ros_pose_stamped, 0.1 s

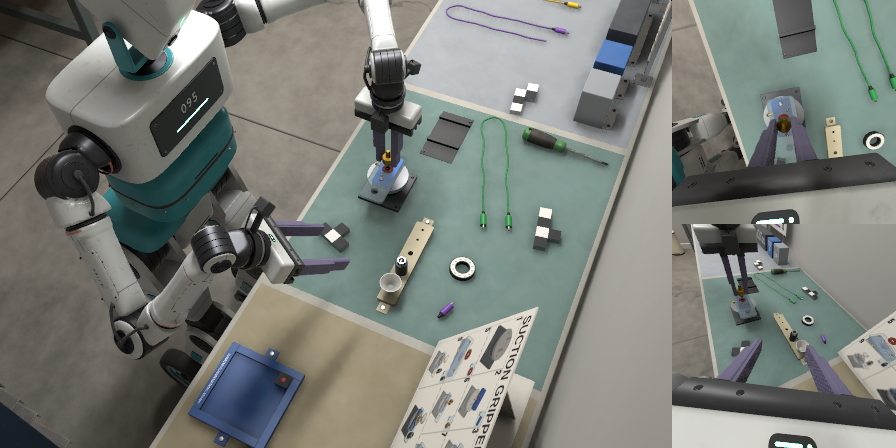R 487 -75 177, 37 68 -63, 88 -48 0, 80. L 458 220 108, 0 0 -100, 100 0 0, 25. Base. Camera 906 -639 1243, -33 47 -82, 86 50 -6
right_pose: {position: {x: 0.4868, y: -0.0755, z: 0.1771}, orientation: {x: -0.777, y: -0.461, z: -0.369, w: 0.219}}
right_gripper: {position: 0.0799}
left_pose: {position: {x: 0.4576, y: 0.2202, z: 0.1081}, orientation: {x: -0.709, y: -0.705, z: -0.002, w: 0.001}}
left_gripper: {position: 0.0249}
base: {forward: 0.0000, left: 0.0000, turn_left: 0.000}

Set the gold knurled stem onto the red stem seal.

right_pose: {position: {x: 0.4867, y: -0.0756, z: 0.1771}, orientation: {x: -0.777, y: -0.461, z: -0.369, w: 0.219}}
left_pose: {position: {x: 0.4571, y: 0.2198, z: 0.1025}, orientation: {x: -0.709, y: -0.705, z: -0.002, w: 0.001}}
left_gripper: {position: 0.0196}
base: {forward: -0.0002, left: 0.0000, turn_left: 0.000}
